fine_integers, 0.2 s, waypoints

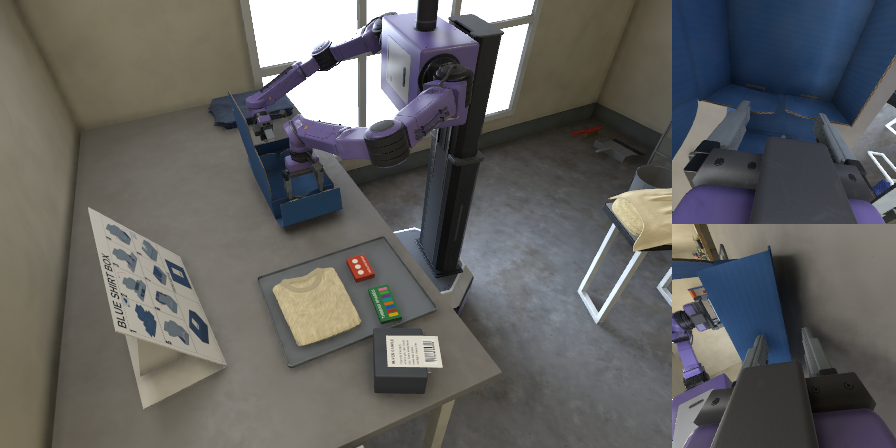R 532 -228 44, -14 87 -47, 8 -46 -88, 50. L 470 133 91, 2 0 -100, -99 -16 -1, 92. Base. Camera 593 1207 894, -15 -73 -66, -97 24 -5
53239,-22786,4393,-20534,-1684,992,4971,47049,13281,9121,-23912,20271,-234,9222,0,0,0

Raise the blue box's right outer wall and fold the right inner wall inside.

52950,-20060,5687,-20602,-1710,986,4965,47259,13492,8132,-23976,20319,-66,9400,0,0,-1
